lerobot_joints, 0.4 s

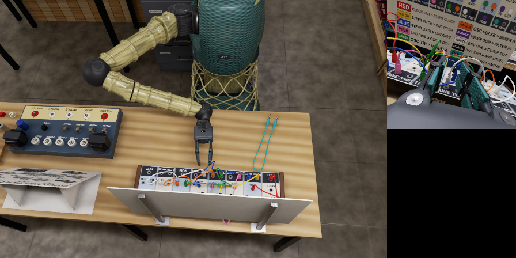R joints 107 37 56 130 -6 85 117, 756 -63 964, 100 10 -2, 10 -100 0, 32. Torso joints 528. Base. Camera 1233 19 2160, -46 -10 -88, -8 99 -7
{"j1.pos": 107.3, "j2.pos": 37.3, "j3.pos": 55.9, "j4.pos": 130.2, "j5.pos": -6.1, "j6.pos": 84.6, "j7.pos": 116.8, "grip.pos": 29, "t1.pos": 528.4, "forward.pos": 0.0, "left.pos": 0.0, "turn_left.pos": 0.0}

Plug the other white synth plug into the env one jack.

{"j1.pos": 107.4, "j2.pos": 37.5, "j3.pos": 55.9, "j4.pos": 130.0, "j5.pos": -6.1, "j6.pos": 84.0, "j7.pos": 116.8, "grip.pos": 29, "t1.pos": 528.4, "forward.pos": 0.0, "left.pos": 0.1, "turn_left.pos": 0.0}
